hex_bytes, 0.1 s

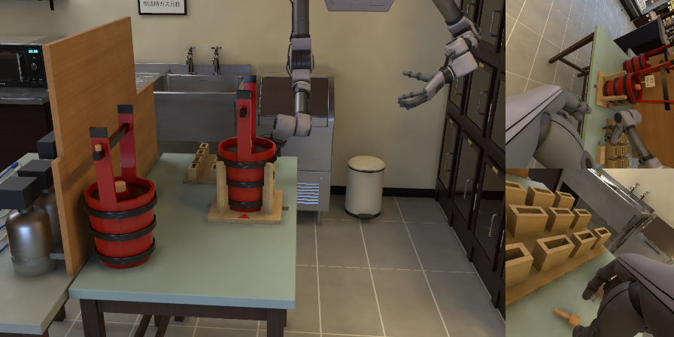R 58 759 1957, -5 100 -1, -29 0 96, 21, tips 15 22 124, 23 72 125, 5 43 74, -11 40 66, -27 37 60. L 541 434 1910, -91 8 40, 24 -67 70, 96, tips 15 12 123, 26 -105 124, 5 -106 125, -16 -106 122, -40 -102 103. Base. Camera 795, 0 37 93, 100 0 0

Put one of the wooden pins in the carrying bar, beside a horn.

7EB7FD85D8018007E7C79800800800800800800800800800800800800800800800800800800800800800000800800800800800800800800800800800800800800800800800800
